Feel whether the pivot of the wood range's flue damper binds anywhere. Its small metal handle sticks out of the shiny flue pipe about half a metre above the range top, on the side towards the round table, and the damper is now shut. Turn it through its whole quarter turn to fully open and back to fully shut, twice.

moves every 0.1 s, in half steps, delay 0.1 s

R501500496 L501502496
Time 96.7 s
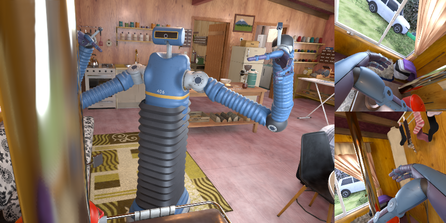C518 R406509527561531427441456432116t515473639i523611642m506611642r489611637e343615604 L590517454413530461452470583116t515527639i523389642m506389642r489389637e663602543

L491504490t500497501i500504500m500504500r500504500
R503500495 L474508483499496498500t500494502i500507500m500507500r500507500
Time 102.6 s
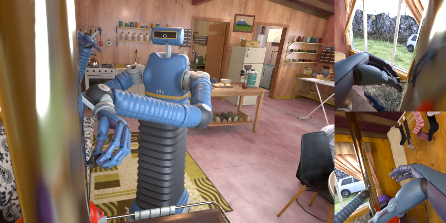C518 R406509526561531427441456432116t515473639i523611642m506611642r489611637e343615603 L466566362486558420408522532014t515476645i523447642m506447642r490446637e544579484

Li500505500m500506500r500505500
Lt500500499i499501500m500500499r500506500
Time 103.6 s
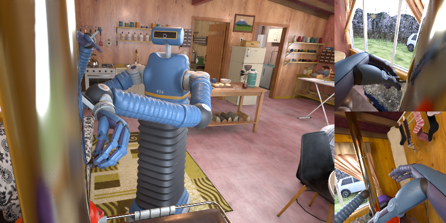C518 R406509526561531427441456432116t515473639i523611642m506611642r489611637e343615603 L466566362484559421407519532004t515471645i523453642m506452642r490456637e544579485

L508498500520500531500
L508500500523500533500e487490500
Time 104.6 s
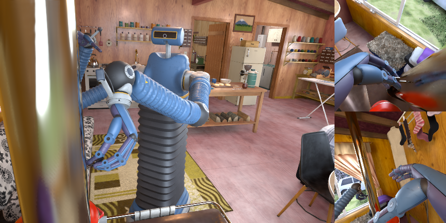C518 R406509526561531427441456432116t515473639i523611642m506611642r489611637e343615603 L465568362446565447417451525003t515471645i523453642m506452642r490456637e539576485

L504500501523502535500
L504500501523500535500
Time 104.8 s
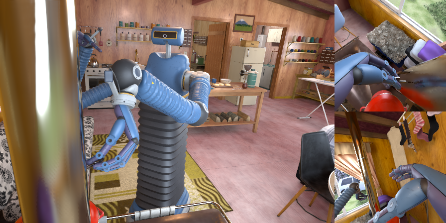C518 R406509526561531427441456432116t515473639i523611642m506611642r489611637e343615603 L465568362438563453423439520003t515471645i523453642m506452642r490456637e539576485

L504500501521500533500
L503500503521500533500
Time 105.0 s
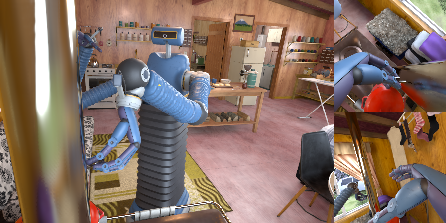C518 R406509526561531427441456432116t515473639i523611642m506611642r489611637e343615603 L465568362431558458431429514003t515471645i523453642m506452642r490456637e538575485

L503500503523502535500m499510494r500502499e496492501
L503500503523502535500
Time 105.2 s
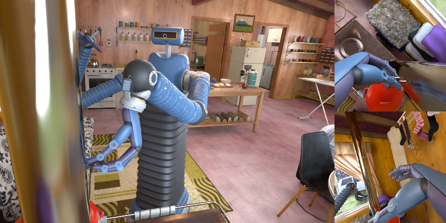C518 R406509526561531427441456432116t515473639i523611642m506611642r489611637e343615603 L464568363424553462440420508003t515470645i523453642m506452642r490456637e538574485

L503500503521500535500
L503500503521500533500
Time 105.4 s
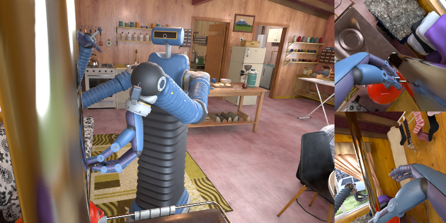C518 R406509526561531427441456432116t515473639i523611642m506611642r489611637e343615603 L464568363418546467450413501003t515470645i523453642m505452642r490456637e538574485

L501500504523500533500
L501500504523500535500
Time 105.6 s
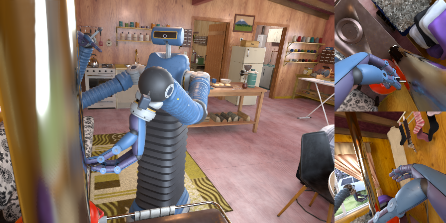C518 R406509526561531427441456432116t515473639i523611642m506611642r489611637e343615603 L464569363413539470461408494003t515470645i523453642m505452642r490456637e537573485

L501500504521502533500
L501498504517502528500
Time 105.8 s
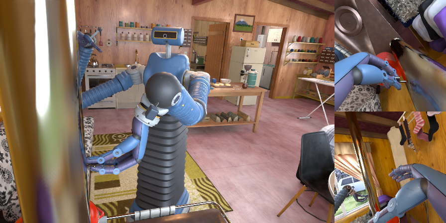C518 R406509526561531427441456432116t515473639i523611642m506611642r489611637e343615603 L463569363410533472469406488003t515470645i523453642m505452642r490456637e537573485

L499498504513500523500
L499498504509500514500m500513493
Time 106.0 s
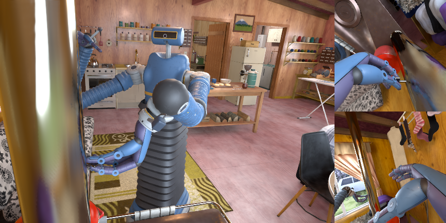C518 R406509526561531427441456432116t515473639i523611642m506611642r489611637e343615603 L463568363407526474479404482004t515470645i523453642m505450643r490456637e537572485

hold
hold
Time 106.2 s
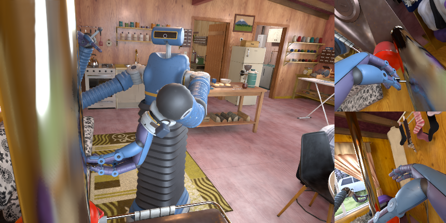C518 R406509526561531427441456432116t515473639i523611642m506611642r489611637e343615603 L464568363406522475484404478005t514470645i524452642m506449643r490456637e537571485

L499496504499500504500
hold
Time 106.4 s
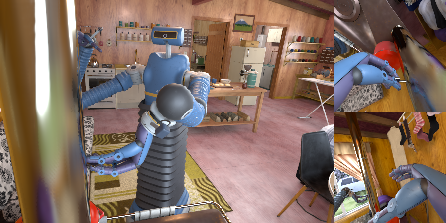C518 R406509526561531427441456432116t515473639i523611642m506611642r489611637e343615603 L464568363406522475483404478005t514470645i524452642m506449643r490456637e537571485

hold
L499494504491500492500
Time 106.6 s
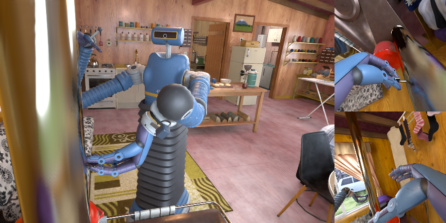C518 R406509526561531427441456432116t515473639i523611642m506611642r489611637e343615603 L464568363406521475484404478005t514470645i524452642m506449643r490456637e537572485

L499494504484500482500
L499492504480500475500
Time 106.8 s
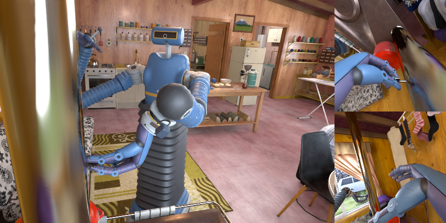C518 R406509526561531427441456432116t515473639i523611642m506611642r489611637e343615603 L464568363407525474479404481004t515470645i524452642m506450643r490457637e537572485

L501492504478500471500t503477497i496514493r500500501
L501492502478500469500
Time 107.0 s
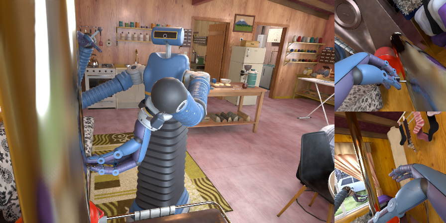C518 R406509526561531427441456432116t515473639i523611642m506611642r489611637e343615603 L463568363410533472469406488003t515470645i524452642m506451642r490458636e537573485

L503492501478500469500
L503492501476500470500e506506498
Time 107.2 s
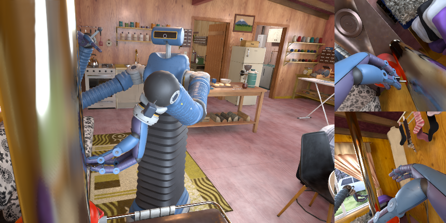C518 R406509527561531427441456432116t515473639i523611642m506611642r489611637e343615603 L463568363414540470459409495003t516470644i523452643m506452642r490458637e537574485

L504492501475500468500i496516492e506508500
L506492500477500467500
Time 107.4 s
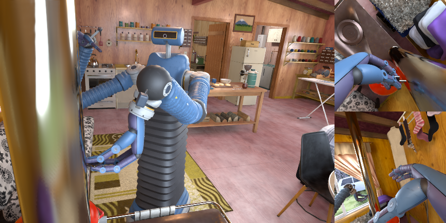C518 R406509527561531427441456432116t515473639i523611642m506611642r489611637e343615603 L463568363417545467452412501003t516470644i523451643m506453642r490459637e538574485

L504492499477500467500
L506494498477500465500
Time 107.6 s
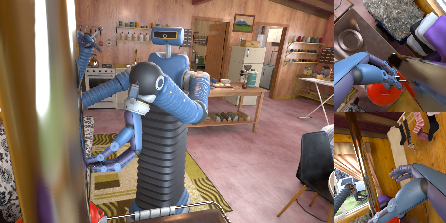C518 R406509526561531427441456432116t515473639i523611642m506611642r489611637e343615603 L464568363424553462440421509004t516470644i521450643m506453642r490459637e538575485

L506494500477500465500t501477498i498518490m500509494
L506492500477500465500
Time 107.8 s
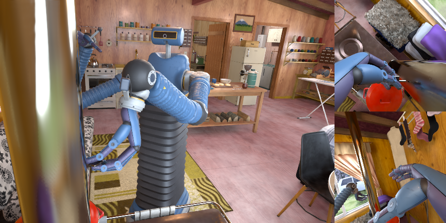C518 R406509526561531427441456432116t515473639i523611642m506611642r489611637e343615603 L464568363429557459433427514004t516470644i521450643m506453642r490459637e539576485

L506492500477498465500
L506492500477498467500
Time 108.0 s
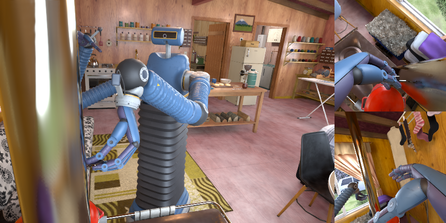C518 R406509526561531427441456432116t515473639i523611642m506611642r489611637e343615603 L464568363438563453423440521004t516470644i521451643m507453642r490459637e539577485

L504492501477500467500
L504492501477500465500e504494499
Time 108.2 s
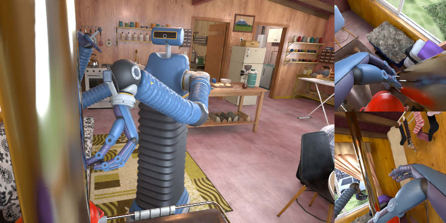C518 R406509526561531427441456432116t515473639i523611642m506611642r489611637e343615603 L465568363445565448417451525004t516470644i521451643m507453642r490459637e540577485

L504492501475500466500
L504492501475498466500
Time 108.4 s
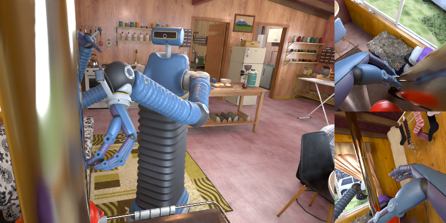C518 R406509526561531427441456432116t515473639i523611642m506611642r489611637e343615603 L465568362453567442412464529004t516470644i521451643m507453642r490459637e542577485

L504492501477498465500t500477498i498517492m499509495
L504490501477498467500
